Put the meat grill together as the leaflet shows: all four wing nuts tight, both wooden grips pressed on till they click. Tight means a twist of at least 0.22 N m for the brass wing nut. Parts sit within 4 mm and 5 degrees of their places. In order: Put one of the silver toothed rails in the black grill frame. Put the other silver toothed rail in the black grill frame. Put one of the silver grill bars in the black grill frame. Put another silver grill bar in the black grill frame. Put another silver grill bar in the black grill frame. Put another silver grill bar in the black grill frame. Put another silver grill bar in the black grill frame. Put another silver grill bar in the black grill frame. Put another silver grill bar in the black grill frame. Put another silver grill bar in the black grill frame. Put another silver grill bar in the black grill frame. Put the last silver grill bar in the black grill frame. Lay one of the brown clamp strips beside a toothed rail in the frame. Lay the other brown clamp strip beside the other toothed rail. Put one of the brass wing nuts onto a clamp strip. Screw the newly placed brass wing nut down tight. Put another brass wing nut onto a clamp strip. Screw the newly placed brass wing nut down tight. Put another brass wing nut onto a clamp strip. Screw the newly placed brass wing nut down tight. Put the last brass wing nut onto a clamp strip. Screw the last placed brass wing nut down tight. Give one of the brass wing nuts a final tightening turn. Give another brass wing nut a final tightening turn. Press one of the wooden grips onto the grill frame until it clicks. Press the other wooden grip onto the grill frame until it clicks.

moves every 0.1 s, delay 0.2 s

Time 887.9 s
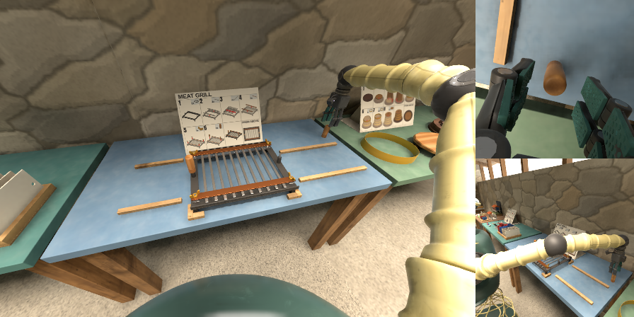C541 R627604453499600501479499598054e622530333 E500541

R500525502
R500527500
R500522499
R500516500
R499511500
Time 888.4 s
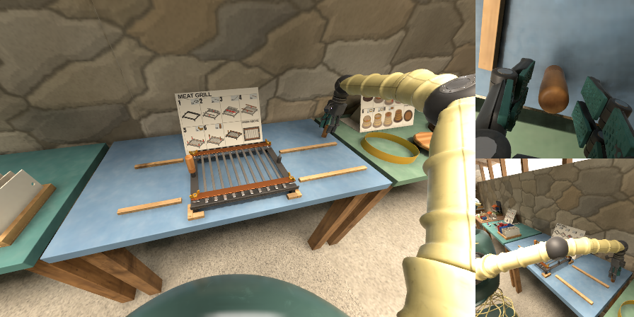C541 R627617454499600501479499598054e622535335 E500541

R499506499
R499502499e503503499
hold
hold
R499499500500500500460
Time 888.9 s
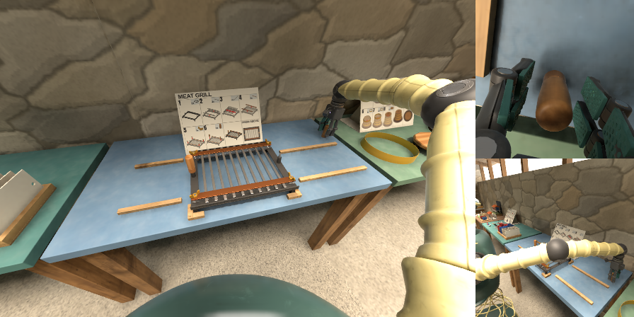C541 R627620454499600501479499598054e623537335 E500541

R499498500500500500460
R499499500500500500460
R500500500500500500460
hold
hold
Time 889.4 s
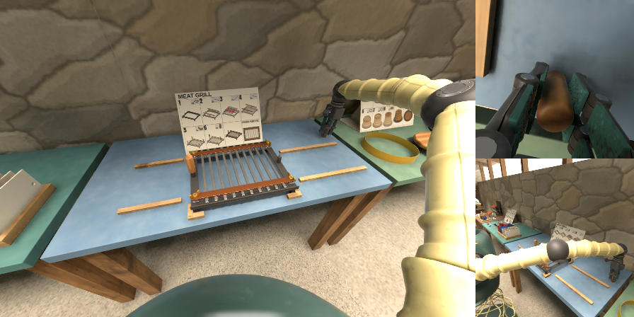C541 R627620454499600501479499598026e623537336 E500541

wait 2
R499487499
R499473499
R496458498
R492452494e498478491
R483455486e503472484
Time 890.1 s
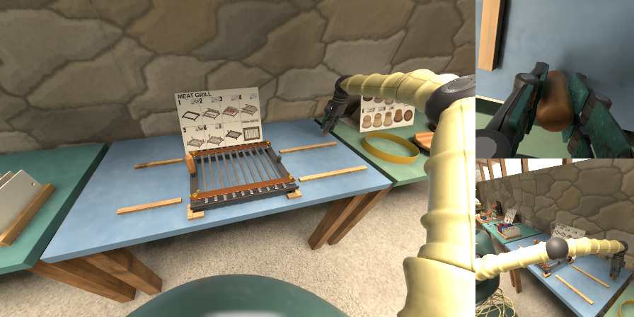C541 R627610453499600501479499598025e622532334 E500541

R474464478e506469479
R466477471e508469476
R461490467e509473475
R460497466e508477477
R459499466e506479479
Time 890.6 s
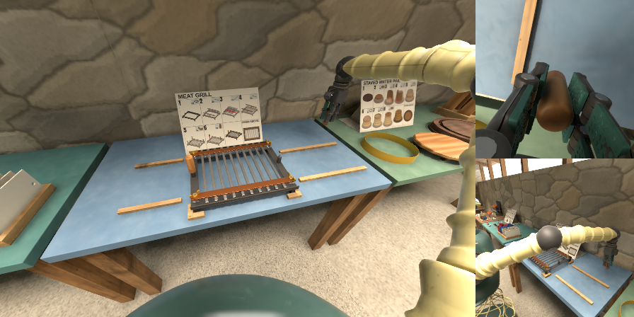C541 R612594441500600502479498598025e626516322 E500541

R458500466e504481481
R459500465e502482483
R459500465e500483484
R460500466e499484486
R459500466e497484488
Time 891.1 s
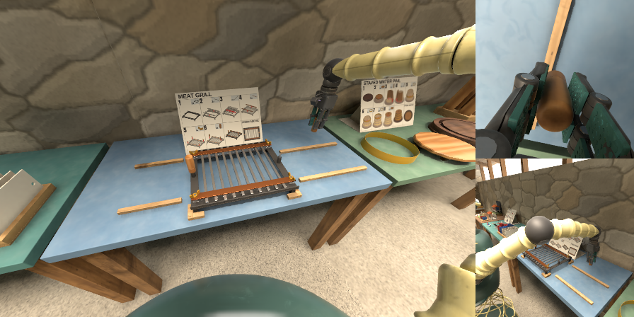C541 R590594422500600501479499598025e627504311 E500541

R458500466e496485489
R459500466e494485490
R459500466e492485490
R459500466e491485492
R459500465e489485493
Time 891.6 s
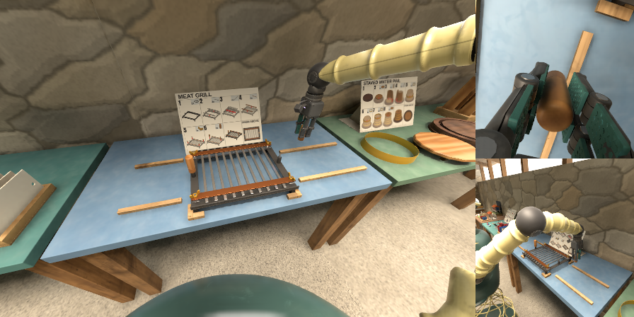C541 R567594403500600501479499598025e624495304 E500541

R459500466e488485494
R461500468e487487495
R468500474e489490496
R477500482e492493498
R489500490e496497500
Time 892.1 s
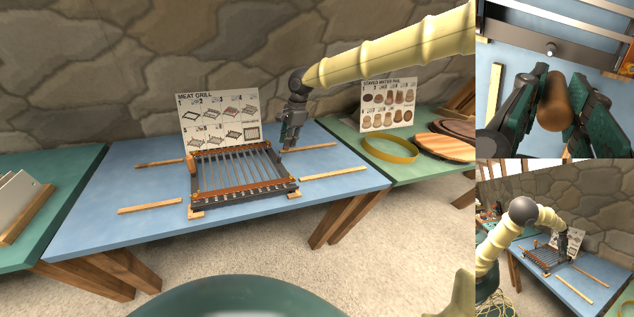C541 R547594385500600501479499598025e618487301 E500541

hold
hold
hold
R498502500
R498504500
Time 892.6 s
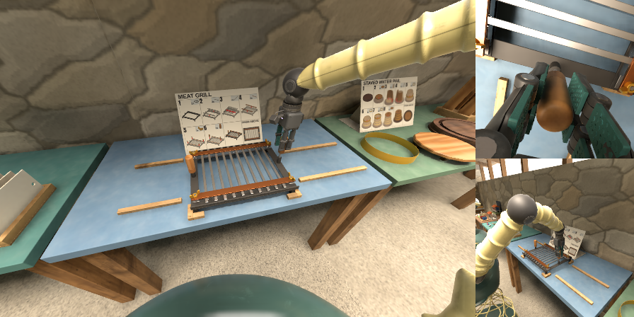C541 R544594383499600500479500598025e617486300 E500541

R499505500
R500506500
R500507500
R500507500
R500505500
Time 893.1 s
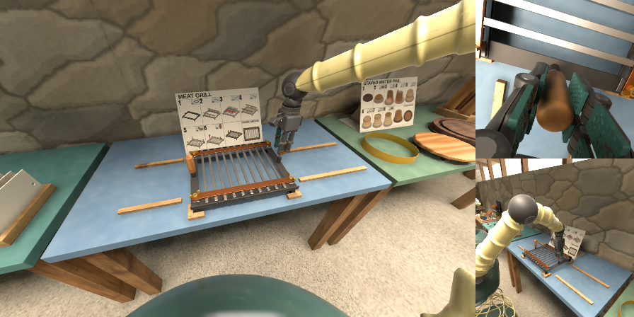C541 R544598383499600500479500598025e616487302 E500541

R499503500
hold
hold
hold
R500504500e502503502
R500507500e501504504
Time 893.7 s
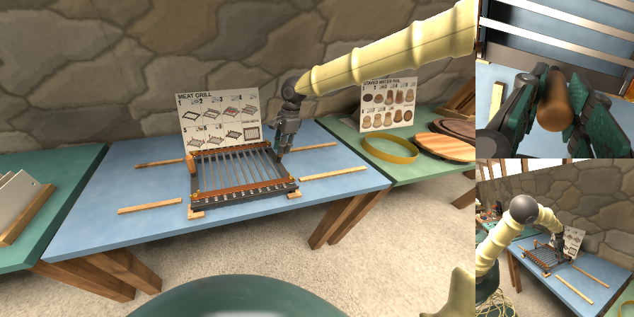C541 R544599383499600500479500598025e615487303 E500541

R500509500e500503504
R499508500e499503504
R499509500e499503504
R500512501e499504505
R500512501e499504505
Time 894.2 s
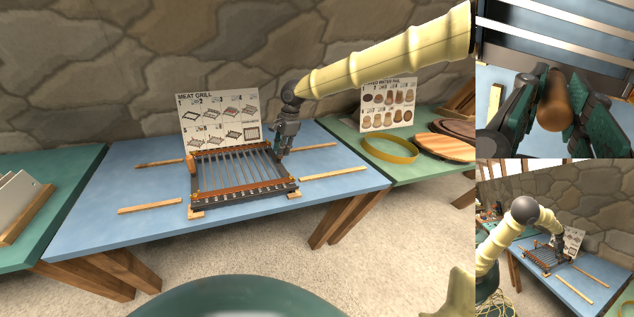C541 R544602383499600501479499598025e616488304 E500541

Re499503504
hold
hold
hold
R500504501
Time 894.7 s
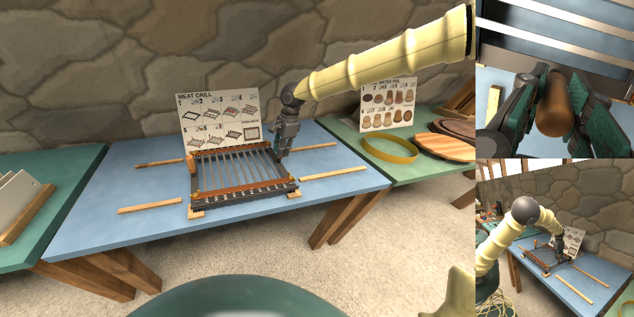C541 R544603383499600500479500598025e616488305 E500541

R500501501
R500498501
R500496501
hold
hold
R499496501500500500529
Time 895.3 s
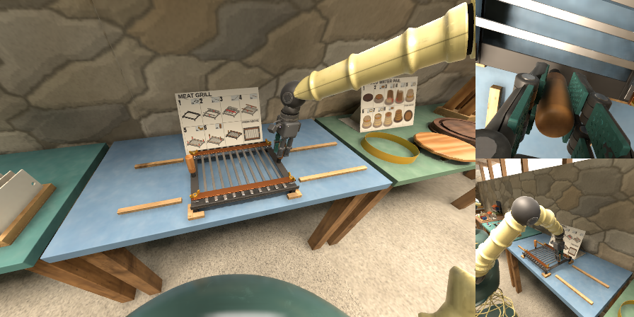C541 R544603383499600500480500598025e615488304 E500541

hold
hold
hold
hold
hold
R500493499
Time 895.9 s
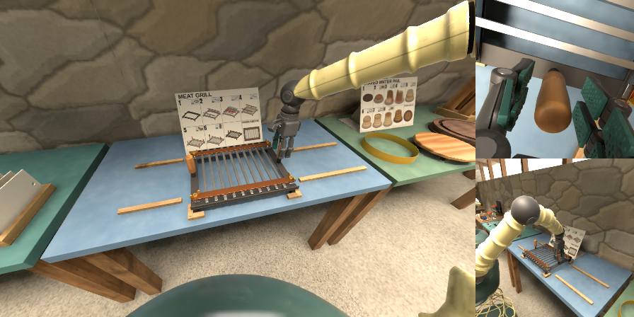C541 R544602383499600500480500598054e615488304 E500541

R500482499e503497493
R500469500e504494488
R500458500e503490484
R498451498500500500526e502488481
R497451494e501488480
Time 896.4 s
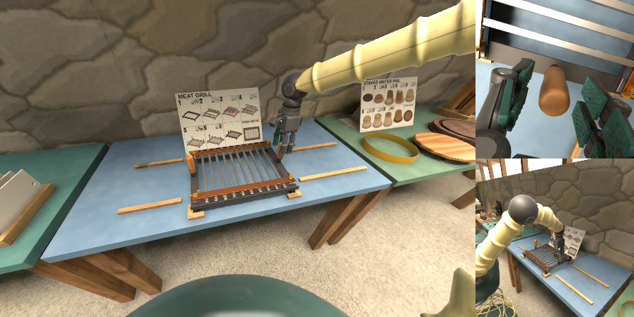C541 R544595383499600500480500598054e616486301 E500541

R496456485e502488477
R492464472e503487474
R491473469e503488476
R492481474e502491481
R495490484e501496489
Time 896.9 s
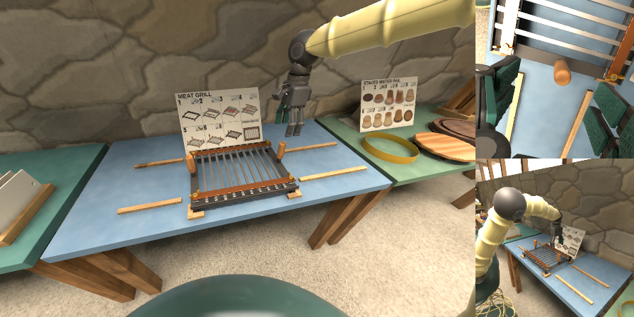C541 R541569374499600501479499598080e619478285 E500541

R498497494e500499497
Re500500501
hold
hold
hold
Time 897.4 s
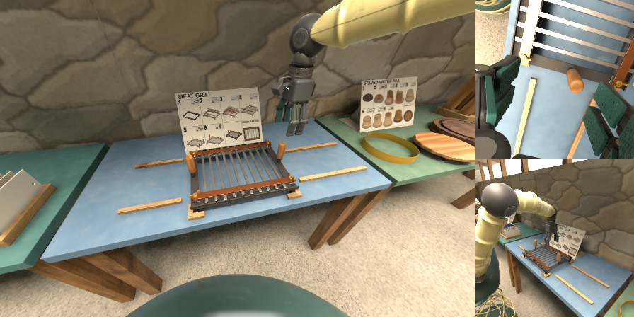C541 R540565368499600500480499598080e619477282 E500541

hold
hold
hold
hold
hold
